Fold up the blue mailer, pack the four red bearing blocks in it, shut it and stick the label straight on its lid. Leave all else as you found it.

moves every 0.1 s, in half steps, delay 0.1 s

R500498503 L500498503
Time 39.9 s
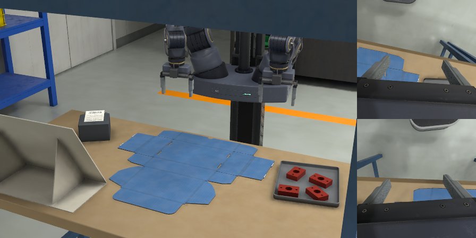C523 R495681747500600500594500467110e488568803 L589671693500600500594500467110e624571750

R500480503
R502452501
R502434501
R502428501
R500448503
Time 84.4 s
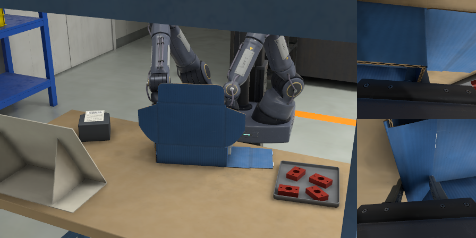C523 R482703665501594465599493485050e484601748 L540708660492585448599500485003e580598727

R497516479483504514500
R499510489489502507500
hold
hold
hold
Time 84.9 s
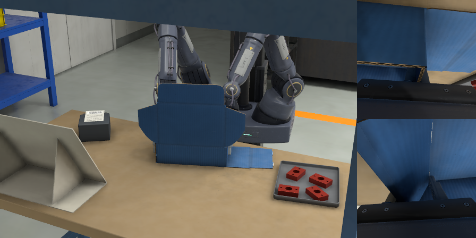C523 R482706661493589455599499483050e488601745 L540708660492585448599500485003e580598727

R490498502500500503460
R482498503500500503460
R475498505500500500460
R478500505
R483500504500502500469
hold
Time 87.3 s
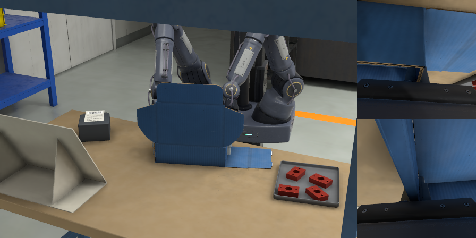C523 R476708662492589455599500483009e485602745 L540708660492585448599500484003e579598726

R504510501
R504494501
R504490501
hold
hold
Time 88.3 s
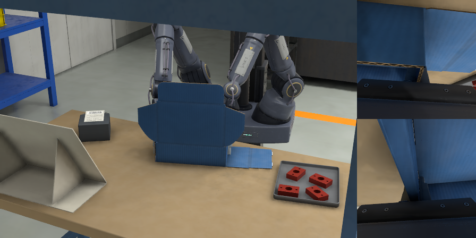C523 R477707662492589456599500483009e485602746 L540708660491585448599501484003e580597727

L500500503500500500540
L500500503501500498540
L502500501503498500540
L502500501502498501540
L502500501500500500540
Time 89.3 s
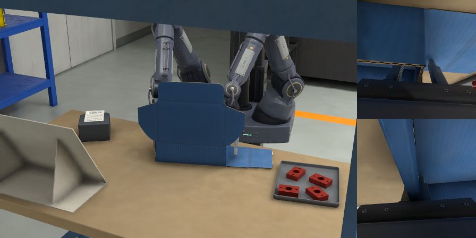C523 R477707662492589455599500483009e485601746 L540708660491585448599501484050e580597727

L503448500
L503424500498500499500
L504420501
L524436499510500500500
L554460498527502502500
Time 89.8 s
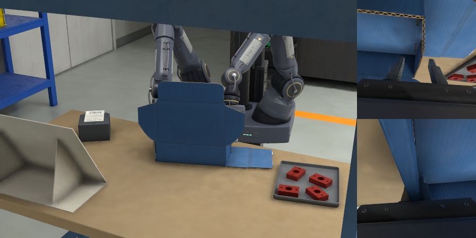C523 R477707662492589455599500483009e485601746 L542691660491586450599501484050e595592728

L575476497537502505500
L578478500539504506500
L577478501539504506500
L574478501539504506500
L577478501540504505500
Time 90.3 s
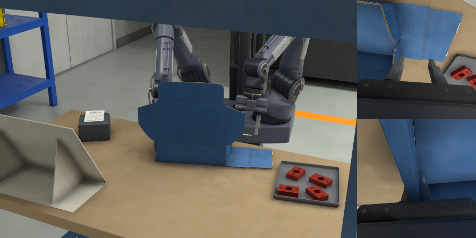C523 R477707662492589455599500483009e485601746 L561685659486597483598511483050e617593722

L577478501539504506500
L581496496528504510500
L590520491514502517500
L595538488506500521500
L595540488504500524500
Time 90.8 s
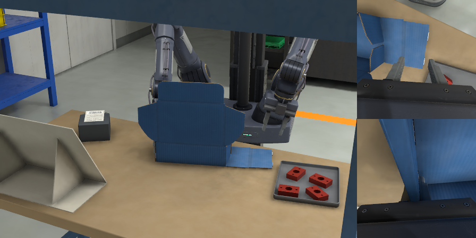C523 R477707662492589455599500483009e485601746 L584687657473596504595527485050e627595720

L567528491502500517500
L529512496
hold
hold
hold
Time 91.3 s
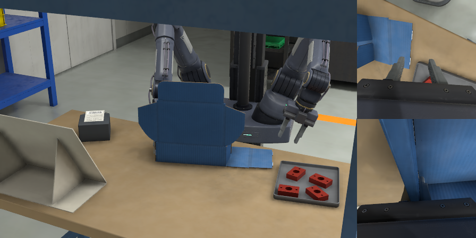C523 R477707662492589455599500483009e485601746 L593691656466594505593534485050e631597719

hold
hold
R499498502
hold
L499498502
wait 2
R497500503499500489500 L497532497502502504500
R496498502498500477500 L491564495502502507500
R494498501496500473500 L474572500501502508500
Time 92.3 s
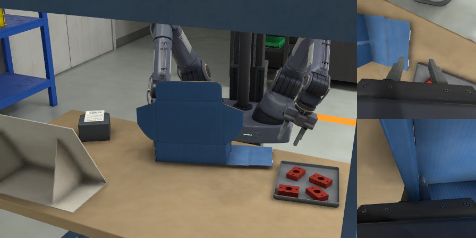C523 R476707662499589455598493483009e480603748 L592697655464593507592537485050e630599714

R496496502493500476500 L458554507500500510500
R497496503496500486500 L450512511500500510500
L447470511502500510500
L447444511501500511500
L450440511501500514500
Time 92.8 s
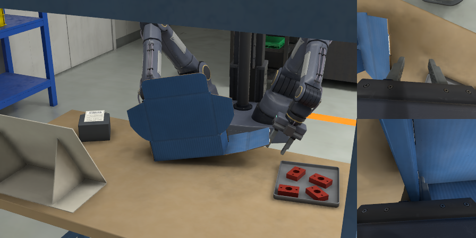C523 R476707662508588453597482483009e472606751 L579698657455589508588545485050e629600712

R504498501500500503500 L447450511503500521500
R504500501501500508500 L440464510506500528500
R504500501503500513500 L437478510504500524500
R504498501501500514500 L436484512501500514500
R503498503503500515500 L430486515
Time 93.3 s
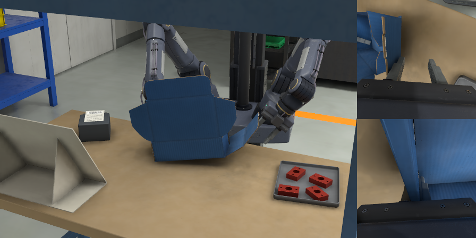C523 R476707662502589454598489483009e477604749 L563690659440579510578561486049e629600712

R503498503503500515500 L429490514500500503500
R504498501501500514500 L426494514
R503498500501500511500 L426498514
L432506514
L439514512500500497500
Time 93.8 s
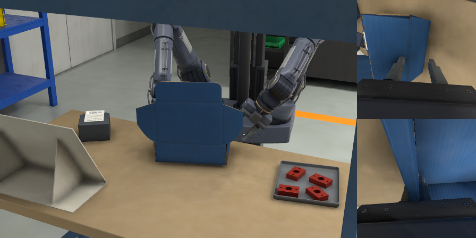C523 R477707662493589455599499483009e484602746 L545689663439579510578561487049e621600709

L450524511499500489500
L458528510494500479500
L475528502489500473500
R504496501 L488524498484500469500
R504496501499500502500 L496520492479498469500
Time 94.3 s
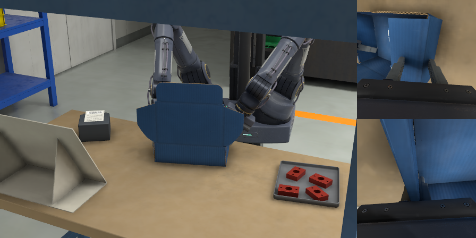C523 R476708662493589456599500483009e485602746 L536695664455589504588545483050e608600708

L499518486476496470500
L497522482474496471500
L497524479470496473500
L498524477469494477500
L498524475468492479500
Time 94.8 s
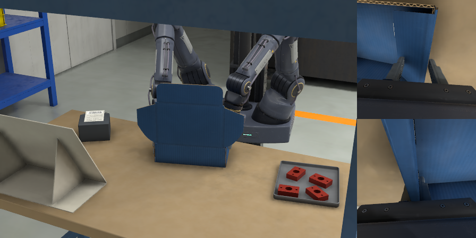C523 R476708662491590456598501482009e486602745 L534700659479596481596517479050e592598716

L496526473470492483500
L497526472470494486500
L498522475474496491500
L499520476477496494500
L500512484486498499500
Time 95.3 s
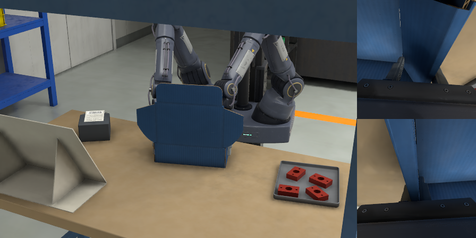C523 R476708662491589456598501482010e486602745 L533705653492590457598500483051e574601725

hold
R504496501
hold
L506502499498498499490
L513502497498498499490
L521502497500500500490
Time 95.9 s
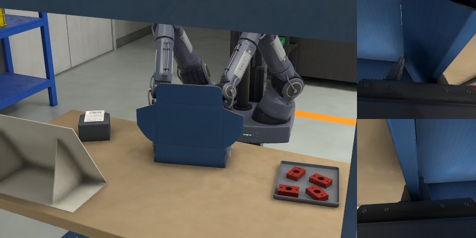C523 R476708662491589456598501482009e486601746 L533706652492589455599500483050e573601726

L529500496
L528500497
L520498498500498497468
hold
hold
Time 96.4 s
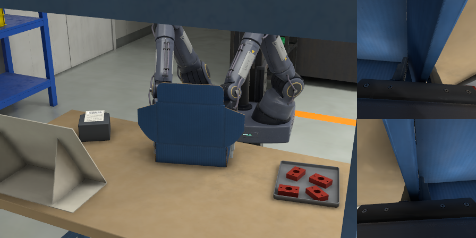C523 R477707662492589455599500483009e485601746 L537706652492589455599501483027e576600725

hold
hold
hold
hold
L503500500498500499497
L503500500498500499497
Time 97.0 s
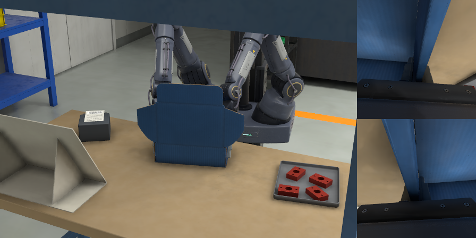C523 R477707662492589455599500483009e485601746 L538706651492589455599501483012e576600725

L502500501501498498497
L502500501501498498497
hold
L502500501498500499500
L502500501498500499497
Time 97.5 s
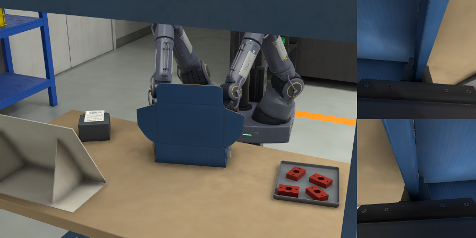C523 R476707662492589456598500483009e485602746 L538706651492589456599501483010e576600725

hold
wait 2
L500502500
L501510498
L503522497
L503532497
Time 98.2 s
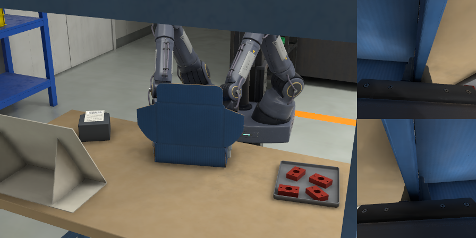C523 R476707662492589456598501483009e485602746 L538707651491589455598500482010e576600724

L504536498
L503532500501498498500
L503530500
L504528498
L504524498
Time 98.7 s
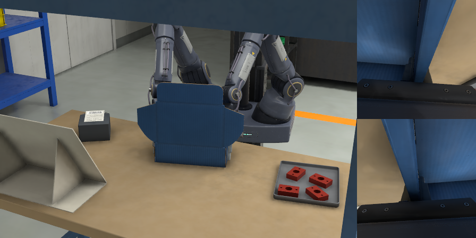C523 R476707662492589456598500483009e485602745 L538708651492590456598500483010e575601723

L504510498
L504496498
L503492497
hold
hold
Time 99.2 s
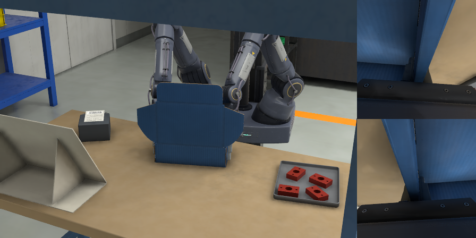C523 R477707662492589455598500483009e485602746 L538708651492590456598500483009e575601723

hold
R502486504 L502484501
R502474504 L502476501
R503478503 L503480500
R502492501
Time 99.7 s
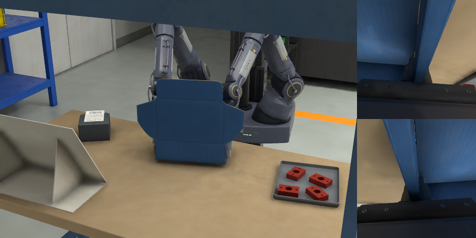C523 R477704662492589455598500483009e485600748 L538704651492589456598500482009e577600724

hold
hold
B501501500
B505506496
B513517488
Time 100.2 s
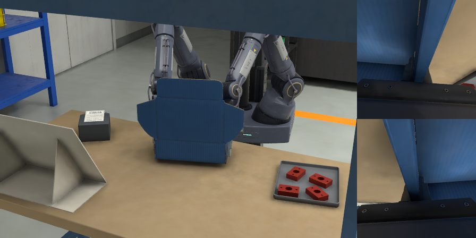C523 R477704662492589455598500482009e486600747 L538704650492589456598500482009e577600723

L504500498 B523529480
B530539474
B535545469
B537546468
B536544469
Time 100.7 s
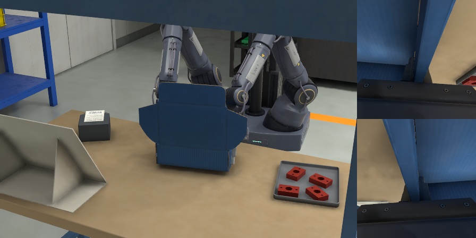C523 R480704649487589456596500473009e497600734 L540704632488589457596500473009e586600701

B531539473
B525531478
B517521485
B507509494
hold
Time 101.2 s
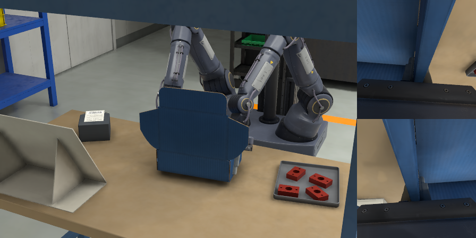C523 R481704640484589457594500466009e504600724 L540705619485589458594500466009e590599685

hold
hold
hold
hold
hold
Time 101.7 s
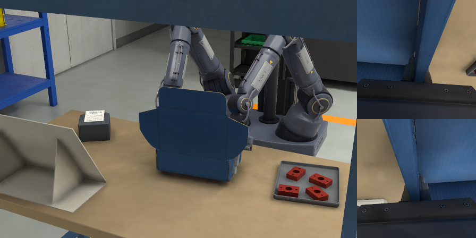C523 R481704641484589457594500466009e504600724 L539705619485589458594500466009e590600685

R525498479500504500500 L523498469500504500500
R550498455500508500500 L544498438500508500500
R566498443500510500500 L556500419500510500500
R563498446500510500500 L552500424500510500500
R562504447500510500500 L552504424500510500500
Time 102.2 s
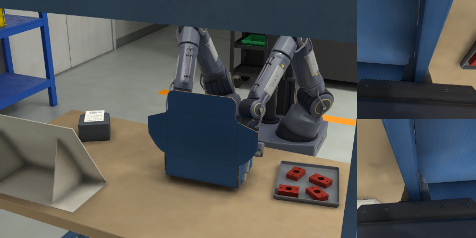C523 R492704630481589458591500459009e513601714 L549705605482590460591500459009e599600673

R558510452500508500500 L549510431499508502500
R538514469500506500500 L531514456
R514514493 L511512486
L499506502498500499500
R500502503500498500500
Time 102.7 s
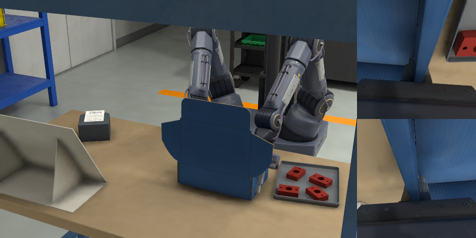C523 R500707623479589459589500455009e521604706 L556708595479590460589500455009e605603664

hold
R502498501
R500498503500500500521 L500498503500498500540
L500498503500498500540
L502498501500500500540
R502498501 L502498501500500500540
L502498501500500500534
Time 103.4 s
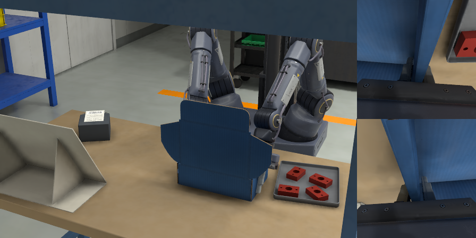C523 R500707623480589459589500455030e520604706 L556708595480590460589500455030e605603664

hold
hold
hold
hold
hold
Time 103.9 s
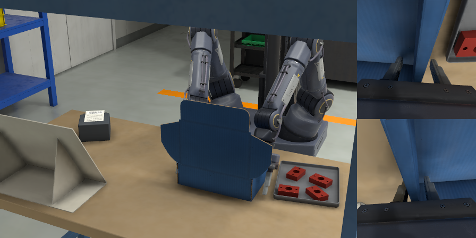C523 R500707623480589459589500455030e520604706 L556708595480590460589500455057e605603664

R502492504 L502494504
R507462516508500496500 L507462516507500495500
R514428530516500493500 L514428530515500491500
R518408535519500490500 L518408535518500491500
R514412537520500488500 L522412536519502490500
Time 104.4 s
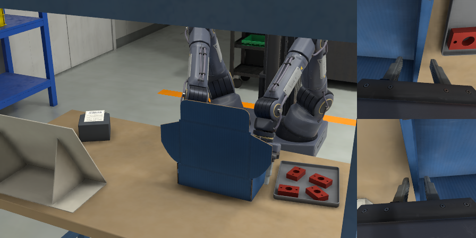C523 R502695628484593467589500455030e518599714 L558695600484593468589500455057e612598668

R485422540514498480500 L539428540519510490500
R455428546506496474500 L561444548516516490500
R441432550501494470500 L583474550512518492500
R441432550501494470500 L594498549511516493500
R438440550500494469500 L599518550509512495500
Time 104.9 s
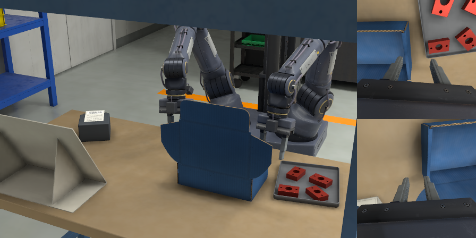C523 R492675640507596473589482458030e507597729 L575684612489598482583500444057e628593676

R438452553501494470500 L593532554509510495500
R459472537501496480500 L584544559507512495500
R486490514 L572546557507510495500
R502500501 L545530537505506497500
hold
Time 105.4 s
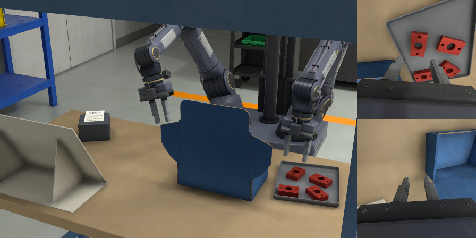C523 R483669647521594474587469461030e502598733 L595694625491599489578500437057e640592682

hold
hold
L502540504
L503578505
L503580505
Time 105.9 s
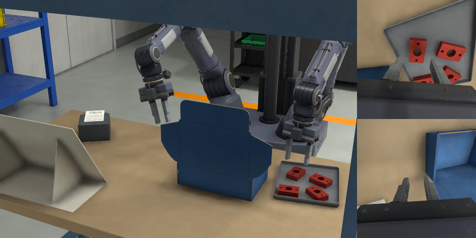C523 R483669647521594474587470461030e502598733 L595702625491599490578500437057e637593678

L502552501
L500526503
hold
hold
hold
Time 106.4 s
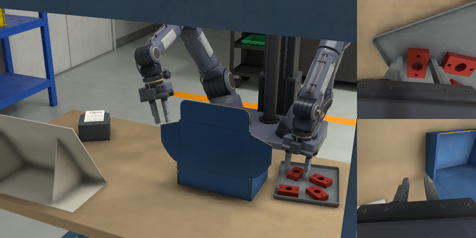C523 R483669647521594474587470461030e502598733 L595710625491599490578500437057e633594674

L500498500499500502460
L500498500499500502460
L502500501500500500460
L502500501498500499460
L502500501498500499490
L502500501500500500490
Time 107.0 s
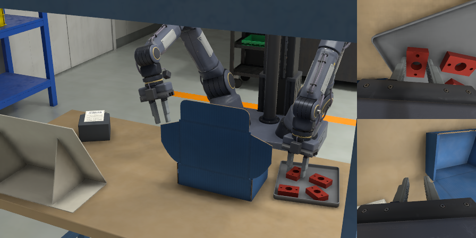C523 R483669647521594474587470461030e502598733 L595710625491599489578500437040e633594674

L502500501500500500490
L502500501500500500500
hold
hold
hold
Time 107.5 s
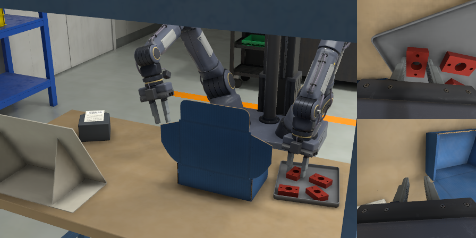C523 R483669647521594474587470461030e502598733 L595710625491599489578500437040e633594674

hold
L496466502500498500500
L487434500
L467412496500496500500
L445408494500492500500
L425408490500490500500
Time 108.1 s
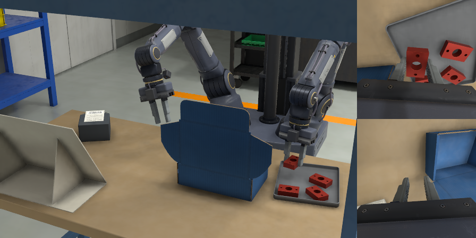C523 R483669647521594474587470461030e502598733 L589693624491599489580500440040e637592680

L415422490500490500500
L404440488500490500500
L396456487500492500500
L388472488500492500500
L390490489499492502500
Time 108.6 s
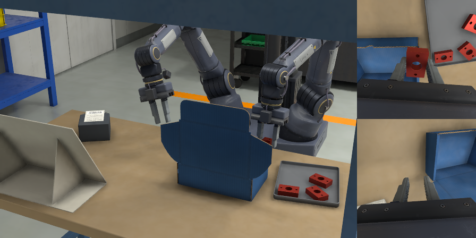C523 R483669647521594474587470461030e502598733 L562679621493599489585500447040e622593676

L387504492499492502500
L384512493499494502500
L389520494499494502500
L389528496499494502500
L390534498499494502500
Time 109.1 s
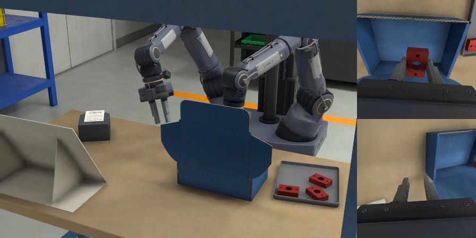C523 R483669647521594474587470461030e502598733 L532683619494599488588500453040e597603670

L400534498
L439520499499498502500
L480506499
hold
hold
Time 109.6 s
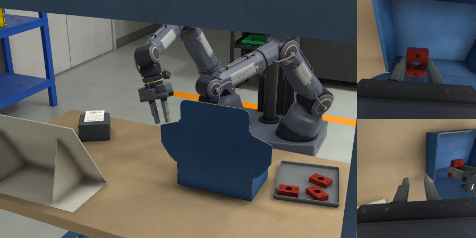C523 R483669647521594474587470461030e502598733 L518688619494599487589500454040e585611668

hold
hold
L504496501
L506496499
hold
hold
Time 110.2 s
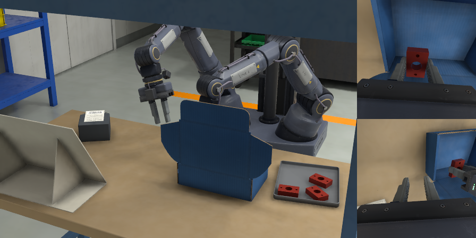C523 R483669647521594474587470461030e502598733 L518688618494599487589500454040e586611668

hold
L501536498
L501574496
L499594494
L499586494500498500500
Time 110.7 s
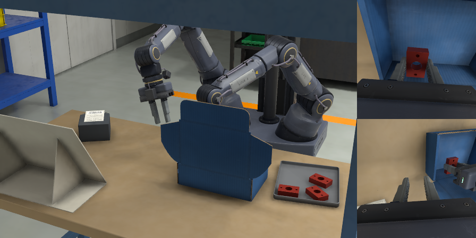C523 R483669647521594474587470461030e502598733 L518701617494599487589500454040e583614666

L501560498
L502532501
L502512501
hold
hold
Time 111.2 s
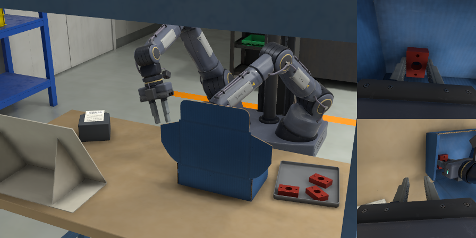C523 R483669647521594474587470461030e502598733 L518710617494599487589500455040e580618664

L503498503500500500517
hold
hold
hold
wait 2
L503492500
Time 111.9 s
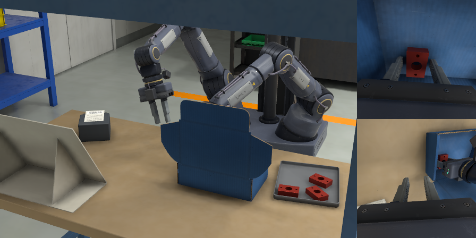C523 R483669647521594474587470461030e502598733 L518710617494599487589500455057e580618664

L503458503
L505420507
L505398509
L515404507500498500500
L552432491500490500500
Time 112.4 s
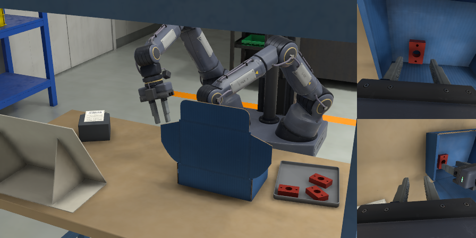C523 R483669647521594474587470461030e502598733 L519691618494599487590500456057e586611668

L594460474500480500500
L615478465500474500500
L617482465500472500500
L617486465500470500500
L620490464500468500500
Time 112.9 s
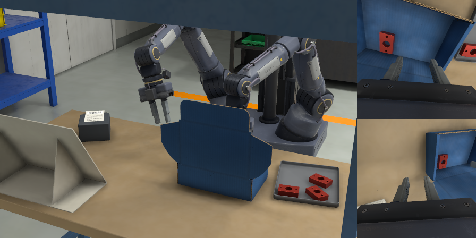C523 R483669647521594474587470461030e502598733 L546684610497599486597500477057e603601669

L621496463500464500500
L617502465501464498500
L619510466501462498500
L620516467500462500500
L614522469500464500500e527498496
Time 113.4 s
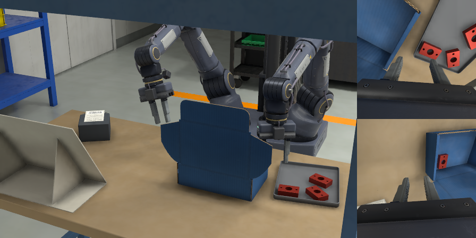C523 R483669647521594474587470461030e502598733 L578686600501599486599500511057e617597669

L614528469500464500500
L614536469500464500500
L607536474498468499500
L564522485498480499500
L522506495
